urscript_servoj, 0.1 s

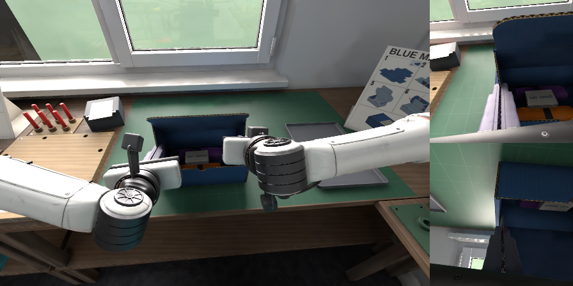R joints 87 35 -97 130 -152 92 101, 518 -110 887, 82 -2 -57, 5 100 5, 2. L joints 92 31 -113 133 -165 96 116, 507 110 877, 90 3 -43, 6 -100 6, 2. Torso joints 257. Base. Head -5 43. Camera 152 -6 1230, 72 -6 -69, -8 -100 0
servoj([1.5224, 0.6192, -1.6996, 2.2729, -2.6576, 1.6089, 1.7706]) # right
rq_move(251) # right
servoj([1.6011, 0.5382, -1.9712, 2.3254, -2.8824, 1.6820, 2.0247]) # left
rq_move(251) # left
set_torso([0.257])
set_base([0.000, 0.000, 0.0000])
set_head([-0.0810, 0.7583])

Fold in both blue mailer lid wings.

servoj([1.5006, 0.6155, -1.7418, 2.2870, -2.7499, 1.6119, 1.8039]) # right
rq_move(228) # right
servoj([1.7862, 0.4090, -2.2242, 2.3190, -2.8613, 1.6522, 2.2687]) # left
rq_move(255) # left
